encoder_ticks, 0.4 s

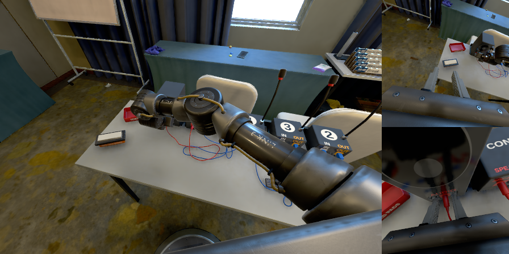R joints 83 -21 -110 41 -71 -33 -2, 684 22 53, 61 -27 -74, -41 -91 -1, 30. L joints 155 89 -107 130 -82 11 -60, 434 455 388, 71 -24 -67, -31 -95 1, 33. Torso joints 696. Base. Head -9 48. Camera 128 -12 611, 66 -11 -74, -16 -99 0
2988,1814,792,2509,1239,1671,2024,30,3806,3065,833,3529,1118,2175,1361,33,696,0,0,2048,1945,2594

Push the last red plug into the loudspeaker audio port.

3055,1826,862,2635,1102,1657,2138,30,3806,3065,833,3529,1118,2175,1361,33,697,0,0,2048,1946,2595
